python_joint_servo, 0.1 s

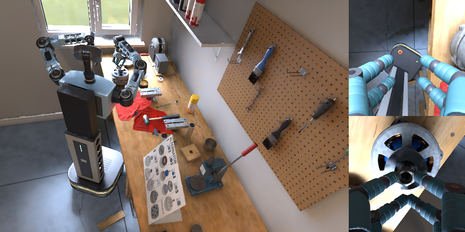R joints 104 6 -87 63 101 -100 -94, 517 10 168, 0 1 -100, -89 45 1, 17, tips 18 -18 130, 19 16 131, -19 6 127, -19 -4 127. L joints 114 52 -88 114 -68 103 6, 398 181 200, 2 2 -100, 51 -86 0, 36, tips 19 26 131, 19 -26 131, -19 -26 131, -19 25 131. Torso joints 674. Base. Camera -919 -617 1281, 69 3 -72, 24 -95 19
right.servo_j([1.819, 0.097, -1.518, 1.106, 1.763, -1.743, -1.637])
right.gripper.move(0.017)
right.move_thumb(0.018, -0.018, 0.130)
right.move_index(0.019, 0.016, 0.131)
right.move_middle(-0.019, 0.006, 0.127)
right.move_ring(-0.019, -0.004, 0.127)
left.servo_j([1.997, 0.900, -1.530, 1.994, -1.194, 1.803, 0.102])
left.gripper.move(0.036)
left.move_thumb(0.019, 0.026, 0.131)
left.move_index(0.019, -0.026, 0.131)
left.move_middle(-0.019, -0.026, 0.131)
left.move_ring(-0.019, 0.025, 0.131)
torso.move(0.674)
base.move(0.000, 0.000, 0.000)

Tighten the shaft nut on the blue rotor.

right.servo_j([1.817, 0.094, -1.522, 1.097, 1.762, -1.740, -1.556])
right.gripper.move(0.002)
right.move_thumb(0.019, 0.003, 0.121)
right.move_index(0.019, -0.017, 0.112)
right.move_middle(-0.019, -0.014, 0.115)
right.move_ring(-0.019, 0.016, 0.113)
left.move_middle(-0.019, -0.025, 0.131)
left.move_ring(-0.019, 0.025, 0.130)
